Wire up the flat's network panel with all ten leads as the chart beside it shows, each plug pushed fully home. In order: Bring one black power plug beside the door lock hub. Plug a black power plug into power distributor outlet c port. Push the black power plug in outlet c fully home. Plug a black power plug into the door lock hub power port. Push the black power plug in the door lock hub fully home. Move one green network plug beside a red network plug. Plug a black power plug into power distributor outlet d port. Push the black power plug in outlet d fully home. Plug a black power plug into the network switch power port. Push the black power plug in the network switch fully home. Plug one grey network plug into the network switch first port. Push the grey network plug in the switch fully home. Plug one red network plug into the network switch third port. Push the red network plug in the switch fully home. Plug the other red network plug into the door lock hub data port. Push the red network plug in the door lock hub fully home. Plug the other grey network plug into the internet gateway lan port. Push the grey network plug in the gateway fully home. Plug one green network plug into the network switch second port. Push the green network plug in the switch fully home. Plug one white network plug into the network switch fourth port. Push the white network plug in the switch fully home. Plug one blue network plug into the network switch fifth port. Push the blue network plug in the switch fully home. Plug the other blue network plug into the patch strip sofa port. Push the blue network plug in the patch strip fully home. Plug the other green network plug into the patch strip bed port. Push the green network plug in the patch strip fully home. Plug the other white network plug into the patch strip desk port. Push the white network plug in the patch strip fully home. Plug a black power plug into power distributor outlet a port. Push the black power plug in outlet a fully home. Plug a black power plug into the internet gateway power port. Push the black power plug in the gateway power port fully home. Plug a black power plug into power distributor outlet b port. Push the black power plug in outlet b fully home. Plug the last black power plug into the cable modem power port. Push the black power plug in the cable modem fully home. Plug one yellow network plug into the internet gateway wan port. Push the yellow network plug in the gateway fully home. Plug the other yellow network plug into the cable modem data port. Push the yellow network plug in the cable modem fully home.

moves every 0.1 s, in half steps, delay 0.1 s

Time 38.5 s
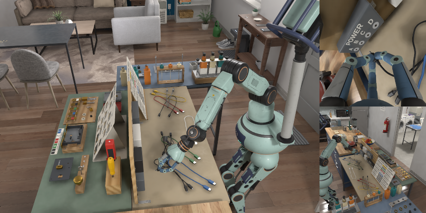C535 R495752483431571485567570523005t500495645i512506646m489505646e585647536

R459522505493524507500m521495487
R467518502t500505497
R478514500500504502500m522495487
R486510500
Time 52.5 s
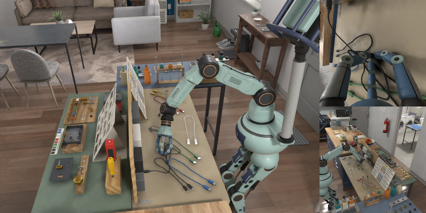C535 R499772531486568428514573567014t500486647i513506647m485505646e561661577

Rt500506500i499501500m501503500
Rt500504498i495499498m505500498
Rt500509495i488495494m513496494
Rt500514492i482491489m519492490
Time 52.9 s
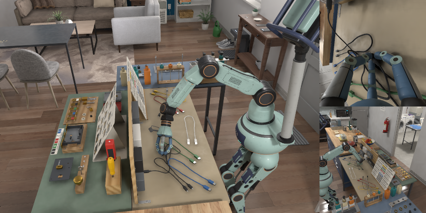C535 R499772531486568428514573567009t500490647i512506647m486505646e561661577

Rt500514492i481490488m521491489
Rm520492489
Rt500511494
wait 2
R500500500
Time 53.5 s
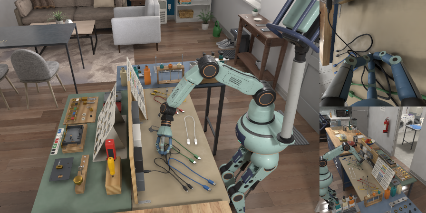C535 R499772531486568428514573567005t500494645i511504646m488503646e561661577

R498498500
R498492500
R500484500
R502476500
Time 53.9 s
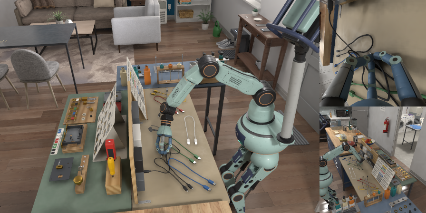C535 R498771531486568428514573567004t500495645i511504646m488504646e562660577

R500472500
R500468500500500502500
R500462500502502502500
R501456496509516495500
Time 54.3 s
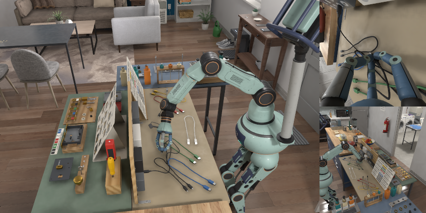C535 R498765531485568429513573567004t500495645i511504646m488504646e564656577

R499452492514530488500
R498456486519542483500
R497466479519550481500
R497474473517556485500
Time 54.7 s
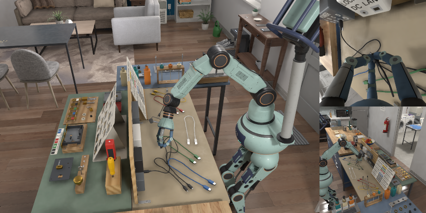C535 R498755529475578442537563568004t500495644i511504646m488504646e572646573

R497482471512556488500
R495486471507558495500
R497490471506556501500
R498494477505540507500
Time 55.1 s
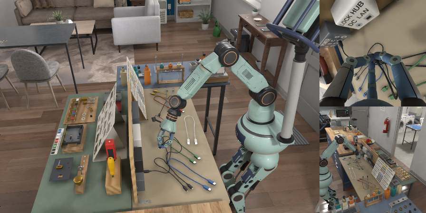C535 R496752523458584465570554547004t500495644i511504646m488504646e582638563

R497496483506520513500
R498498489510512514500
R499500492512510514500
R498498489509510516500
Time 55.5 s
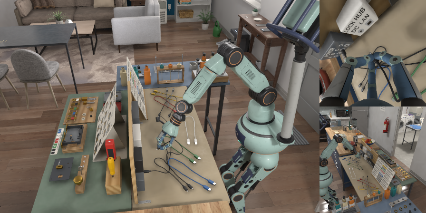C535 R495751521446580476569559542004t500495644i511504646m488504646e584637559

R496500487505514517500
R486506485496530522500
R476512484485542526500
R468520486478542525500
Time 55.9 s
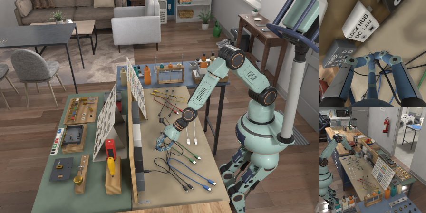C535 R493751519433572486567568530004t500495644i511504646m488504646e584638555

R463522490476534520500
R465522494484520511500
R468518495
R476514498500502502500
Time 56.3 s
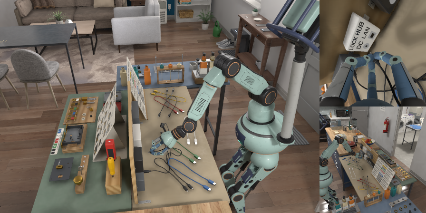C535 R484756516422562491562578507004t500495644i511504646m488504646e578647548

R486510500
R494504499500500502500
hold
hold
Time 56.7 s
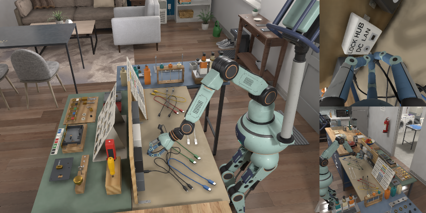C535 R482757516422562492561579506004t500495644i511504646m488504646e576649548

hold
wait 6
R492498501500496500500
R486498502500494502500
R484500501500496502500
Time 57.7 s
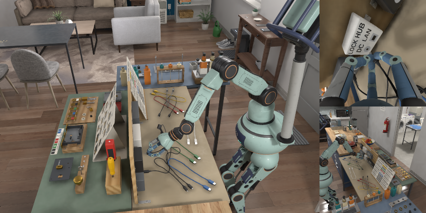C535 R481757516422561490561579508004t500495644i511504646m488504646e576649548

R486500498i480492489m519492489
R489500496
R490498498
R492498501
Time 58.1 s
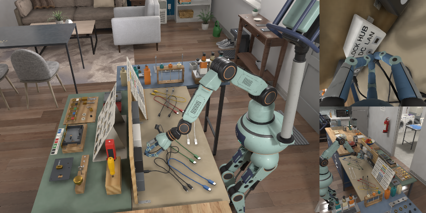C535 R478757516421561489560579508004t500495644i511504647m488504646e575650548

R492500499
R492502499
R490500498
hold
